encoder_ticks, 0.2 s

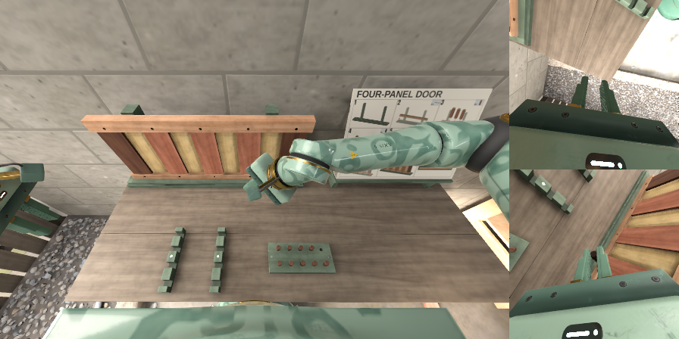R joints 90 32 -99 126 -141 64 -57, 395 10 202, 25 51 -82, 52 65 56, 11. L joints 128 106 -115 133 -136 123 -93, 282 440 248, 0 1 -100, -98 -20 0, 23. Torso joints 335. Base. Head 0 51. Camera 143 0 604, 62 0 -78, 0 -100 0
3071,2412,919,3481,444,2775,1394,11,3499,3253,742,3563,500,3448,994,23,335,0,0,2048,2047,2634

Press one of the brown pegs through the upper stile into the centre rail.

3124,2317,909,3439,397,2824,1380,0,3499,3254,742,3563,501,3448,993,23,335,0,0,2048,2045,2632
